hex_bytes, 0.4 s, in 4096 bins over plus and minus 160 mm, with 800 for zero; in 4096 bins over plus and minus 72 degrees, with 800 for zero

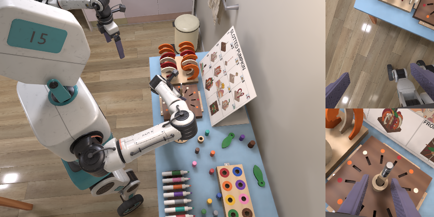R 39 1054 669, 41 87 28, 56 0 -83, 47. L -285 839 831, 0 100 0, 57 0 -82, 128. Base. Camera 1138, -5 87 49, 100 6 0

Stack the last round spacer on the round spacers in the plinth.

9C08004FB800800800A25800800800800800800000800800800
